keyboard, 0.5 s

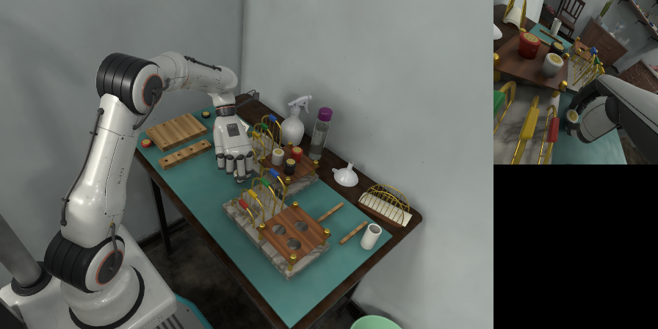R 10 770 777, 0 100 -2, 32 -2 -95, 31, tips 21 39 177, 34 91 178, 9 90 178, -14 57 94, -30 55 84. Base. Camera 808, 3 69 73, 100 -5 0

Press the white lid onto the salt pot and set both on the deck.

> f1 x17 thumb 0 6 -1 index 0 -3 0 middle -1 -4 -1 ring 0 0 -7 little 1 1 -7
